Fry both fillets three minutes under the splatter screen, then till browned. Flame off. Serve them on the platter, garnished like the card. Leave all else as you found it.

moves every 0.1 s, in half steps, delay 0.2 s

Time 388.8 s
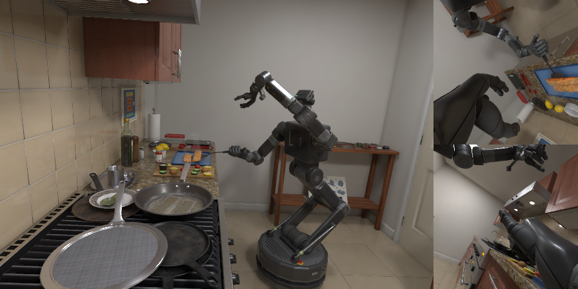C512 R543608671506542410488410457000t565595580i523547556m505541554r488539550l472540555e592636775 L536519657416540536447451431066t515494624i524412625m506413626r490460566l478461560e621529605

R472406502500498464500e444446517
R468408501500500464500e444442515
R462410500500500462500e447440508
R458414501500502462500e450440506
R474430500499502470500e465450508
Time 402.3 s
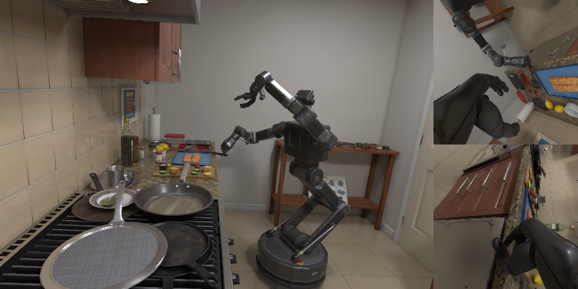C512 R520620731444582513476500403010t515528625i516562626m506544567r490540559l479540554e588602813 L536519657416540536447451431066t515494624i524412625m506413626r490460566l478461560e621529605

Rm500500497l500501498
R494494503500498500500
R482486513502494500500m500501498r500501499l500501499
R465482524502488500500
R450486532500484500500
R443494537500482500500r499502499
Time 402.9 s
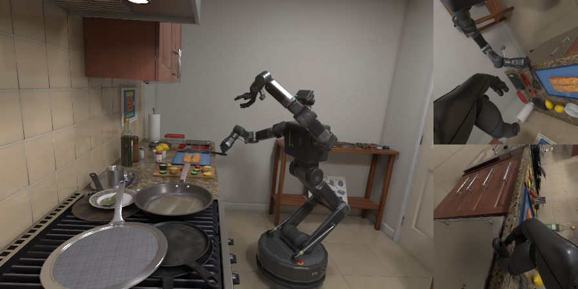C512 R518619733444582513479501402011t515528625i516562626m506545563r490541557l478542551e587601813 L536519657416540536447451431066t515494624i524412625m506413626r490460566l478461560e621529605

R439496540500480502500
R439496540500480502500
R439496538500480502500
R445496535500482500500
R456500529500484500500
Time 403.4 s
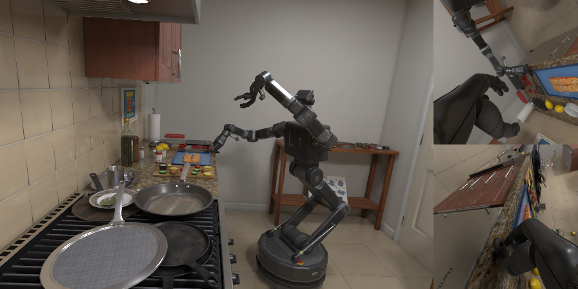C512 R503618742443582503495500400011t515528625i516562626m506545563r490543556l478542551e586598813 L536519657416540536447451431066t515494624i524412625m506413626r490460566l478461560e621529605

R471500519500490500500
hold
hold
hold
Rt501511497i501489497
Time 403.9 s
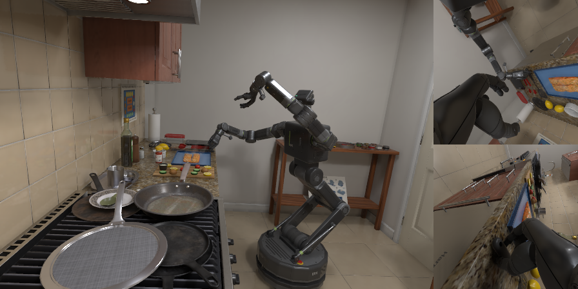C512 R494619747443582498504500400011t515528625i516562626m506545563r490543556l478542551e582599809 L536519657416540536447451431066t515494624i524412625m506413626r490460566l478461560e621529605

Rt500504499i500496499
Rt500499500i500501500
Rt500499500i500501500
Rt500498500i500502500
Rt500498500i500502500
Rt500495500i500506500m500500502r500499501l500499501
Rt500490500i500511500m500501504r500499502l500500503
Rt500486500i500515500m500500506r500498506l500499504
